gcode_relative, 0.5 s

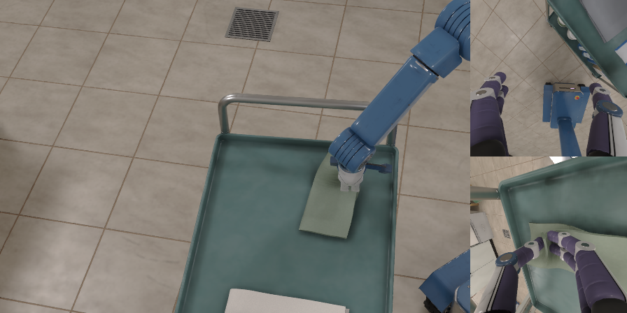R 556 -295 857, -30 -33 -90, 61 65 -45, 3, tips 0 -14 147, 12 5 147, -12 8 146. L 659 225 825, 0 0 -100, 0 -100 0, 126, tips 0 75 145, 12 -74 147, -12 -74 147. Camera 1274 558 2261, -29 -57 -77, -85 52 -7

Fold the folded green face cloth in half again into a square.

T1 G91 G1 X-2.6 Y-1.7 Z1.9 A-0.4 B0.6 C0.0 S46.7
T1 M100 (thumb) 0.0 -32.6 4.7
T1 M100 (index) 0.0 34.7 3.4
T1 M100 (middle) 0.0 30.7 2.7
